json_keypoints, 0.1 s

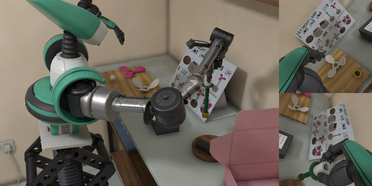R 554 -165 1106, -1 -1 -100, 36 93 -1, 19, tips 16 29 124, 24 63 126, 6 64 125, -10 43 56, -22 42 51. L 283 320 1137, -1 -1 -100, -96 29 0, 96, tips 15 12 123, 21 -106 124, 4 -106 125, -13 -107 122, -28 -104 102. Base. Camera -58 -1135 1649, 28 84 -47, 94 -33 -4
{"right": {"points": [555.1, -163.6, 1225.8, 546.4, -183.1, 1106.1, 560.8, -146.3, 1105.5], "thumb": [15.5, 29.2, 124.3], "index": [23.7, 63.0, 125.6], "middle": [6.4, 64.2, 125.0], "ring": [-10.4, 43.0, 55.8], "little": [-22.0, 41.9, 50.7]}, "left": {"points": [284.1, 320.4, 1257.1, 227.7, 336.3, 1137.4, 338.7, 302.7, 1136.8], "thumb": [15.1, 12.0, 123.1], "index": [21.1, -105.7, 124.2], "middle": [4.0, -106.2, 125.3], "ring": [-12.5, -106.9, 121.5], "little": [-28.1, -104.4, 102.2]}, "base": [0.0, 0.0, 0.000]}

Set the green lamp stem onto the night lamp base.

{"right": {"points": [555.6, -171.8, 1220.8, 551.1, -185.0, 1101.0, 557.3, -161.2, 1100.7], "thumb": [17.7, 45.2, 119.9], "index": [22.8, 54.5, 122.5], "middle": [5.7, 55.4, 121.2], "ring": [-10.2, 42.4, 56.0], "little": [-21.5, 41.4, 51.5]}, "left": {"points": [284.1, 321.3, 1256.9, 227.7, 337.2, 1137.1, 338.8, 303.6, 1136.6]}, "base": [-0.1, -0.1, 0.000]}
